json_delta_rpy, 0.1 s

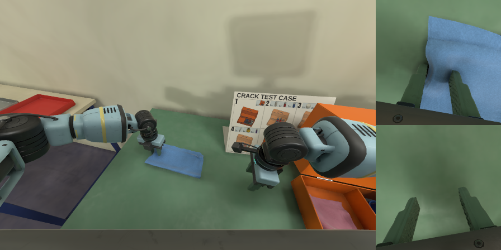R 333 -219 110, 1 1 -100, 97 -24 1, 55. L 505 163 13, 0 -1 -100, -27 -96 1, 31. Base. Head 0 44. Camera 148 0 549, 72 0 -69, 0 -100 0

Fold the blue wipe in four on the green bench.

{"left": {"position": {"x": -0.1, "y": -1.3, "z": 0.0}, "rotation": {"roll": -0.2, "pitch": 0.0, "yaw": 0.0}, "grip": 0.25}}
